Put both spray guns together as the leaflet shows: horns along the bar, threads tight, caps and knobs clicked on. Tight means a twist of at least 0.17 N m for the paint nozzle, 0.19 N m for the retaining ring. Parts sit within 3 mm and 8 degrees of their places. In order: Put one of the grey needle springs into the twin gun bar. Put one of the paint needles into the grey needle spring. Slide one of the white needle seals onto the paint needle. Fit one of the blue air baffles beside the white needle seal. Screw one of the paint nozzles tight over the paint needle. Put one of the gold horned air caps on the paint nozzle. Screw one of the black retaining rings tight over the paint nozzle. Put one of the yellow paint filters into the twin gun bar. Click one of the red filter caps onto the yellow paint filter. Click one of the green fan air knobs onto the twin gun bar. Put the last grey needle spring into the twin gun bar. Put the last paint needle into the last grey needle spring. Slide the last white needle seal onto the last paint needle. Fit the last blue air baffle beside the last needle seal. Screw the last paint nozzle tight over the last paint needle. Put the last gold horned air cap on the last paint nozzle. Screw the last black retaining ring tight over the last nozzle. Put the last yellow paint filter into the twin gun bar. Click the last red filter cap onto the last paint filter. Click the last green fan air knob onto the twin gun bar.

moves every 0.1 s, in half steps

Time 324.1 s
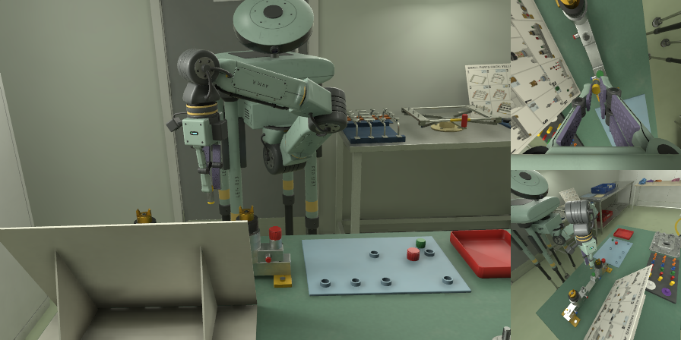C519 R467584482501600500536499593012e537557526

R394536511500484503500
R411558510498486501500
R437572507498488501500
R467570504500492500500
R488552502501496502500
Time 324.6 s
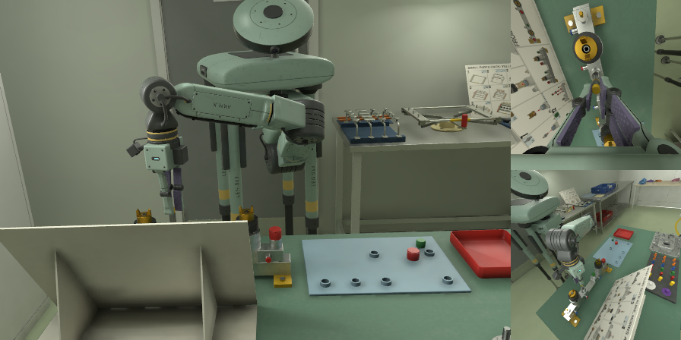C519 R447598484501600500525500597012e525562520

R500528500
hold
hold
hold
R500512500
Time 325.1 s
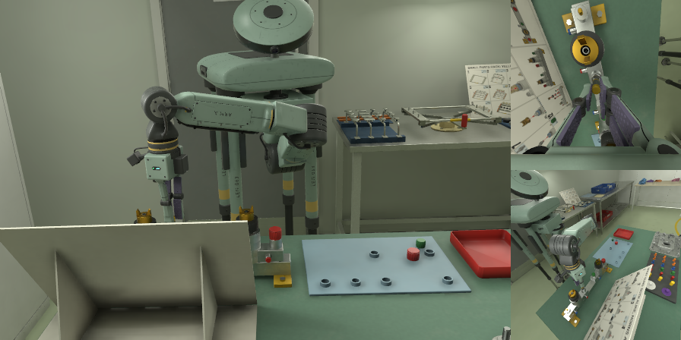C519 R447602484500600500525500597012e526564519

R501522502
R501526502
R500522500
R499526498
R502532499
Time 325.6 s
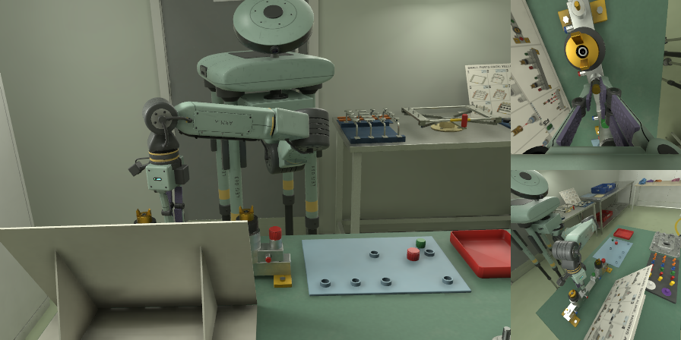C519 R447609484500600500525500597012e528566518

R502528499
R500520500
hold
hold
hold
R500500500500500500511
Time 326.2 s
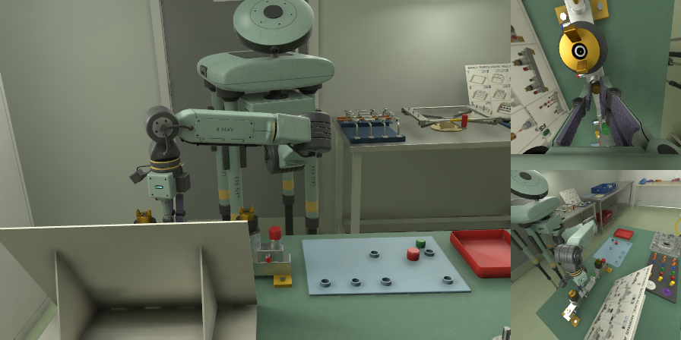C519 R447612484500600500525500597012e529568518

hold
hold
hold
R500496500
R500476500
